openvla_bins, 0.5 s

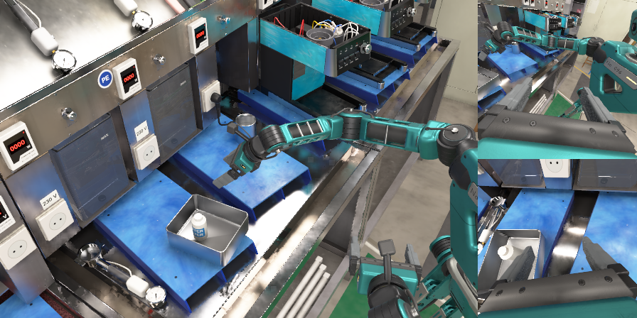R -44 37 1326, -64 44 63, 27 -64 72, 94. L 283 179 887, 20 -37 91, 98 12 -17, 94. Camera 1893, -4 -75 -66

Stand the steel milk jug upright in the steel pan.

167 71 192 128 141 140 254 128 128 128 128 128 128 255
